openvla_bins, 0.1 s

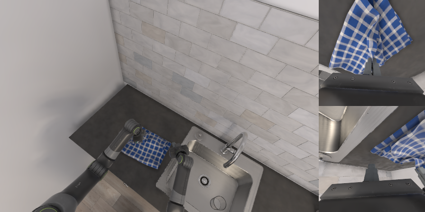R 94 249 1061, -21 -22 95, -97 17 -17, 0. L -116 211 1069, 15 48 87, -8 -87 49, 2. Camera 1267, 6 -56 -83

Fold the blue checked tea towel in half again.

128 128 128 128 128 128 0 125 121 131 126 123 117 11
